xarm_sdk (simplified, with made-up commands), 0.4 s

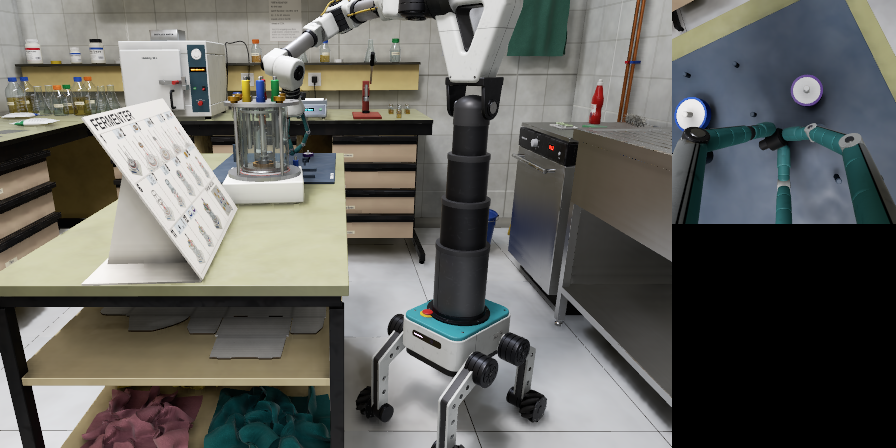R 215 -582 869, -23 -29 -93, 1 95 -30, 12, tips 0 -17 199, 3 2 199, -14 8 199. Base. Camera 1223 870 1157, -61 -74 -30, -77 64 0
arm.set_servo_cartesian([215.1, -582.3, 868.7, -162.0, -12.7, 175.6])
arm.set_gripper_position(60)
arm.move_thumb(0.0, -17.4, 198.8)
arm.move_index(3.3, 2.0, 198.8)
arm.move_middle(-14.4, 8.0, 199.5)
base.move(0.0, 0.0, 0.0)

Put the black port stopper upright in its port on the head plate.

arm.set_servo_cartesian([207.9, -568.0, 881.4, -165.4, -39.7, 193.6])
arm.set_gripper_position(0)
arm.move_thumb(0.0, -6.4, 195.8)
arm.move_index(-7.6, -4.1, 193.8)
arm.move_middle(-1.3, -1.9, 194.5)
base.move(0.1, 0.0, 0.0)
